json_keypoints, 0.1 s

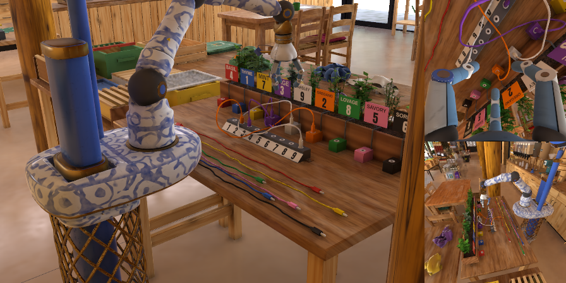R 602 8 1045, 6 3 -100, 99 16 7, 66, tips 0 -41 147, 36 21 146, -36 21 146. Base. Camera -537 -1203 1505, 52 77 -38, 82 -57 -4
{"arm": {"points": [594.6, 4.3, 1164.7, 559.7, 1.3, 1042.2, 644.3, 14.9, 1047.8], "thumb": [0.0, -40.6, 146.6], "index": [35.5, 20.6, 146.5], "middle": [-35.7, 20.6, 146.5]}, "base": [0.0, 0.0, 0.000]}

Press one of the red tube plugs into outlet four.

{"arm": {"points": [570.8, -48.1, 1162.6, 534.6, -60.1, 1041.0, 614.9, -29.9, 1044.4], "thumb": [0.0, -40.8, 147.0], "index": [35.7, 20.8, 146.4], "middle": [-35.4, 20.5, 146.4]}, "base": [-0.1, -0.2, 0.000]}
